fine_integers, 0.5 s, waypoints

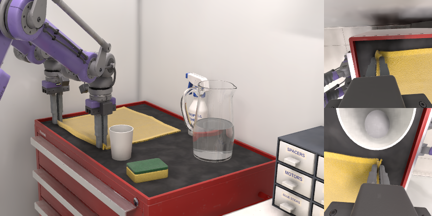R 426 119 805, 0 0 -100, -100 -4 0, 5. L 408 393 805, 1 0 -100, 100 5 1, 7. Camera -253 -1147 1350, 55 78 -29, 82 -57 2
42645,11933,80511,22626,-21787,28,508,40814,39255,80506,21602,22761,92,685

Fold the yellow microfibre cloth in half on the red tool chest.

43278,11945,80817,22624,-21784,29,0,41566,39368,80828,21691,22677,95,416
